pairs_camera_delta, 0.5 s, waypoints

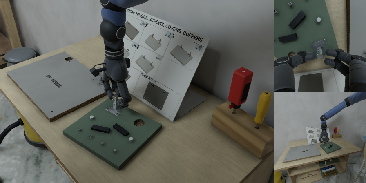R -67 30 996, 2 81 59, -47 -52 72, 26, tips 0 -25 159, 15 24 160, -15 23 160. Base. Camera 662, -1 -81 -59

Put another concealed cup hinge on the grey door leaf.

position x=+0 y=+0 z=+0 grip=-16 thumb thumb_x=+0 thumb_y=+7 thumb_z=-1 index index_x=+0 index_y=-9 index_z=+0 middle middle_x=+0 middle_y=-9 middle_z=+0 | base forward=+0 left=+0 turn_left=+0.0
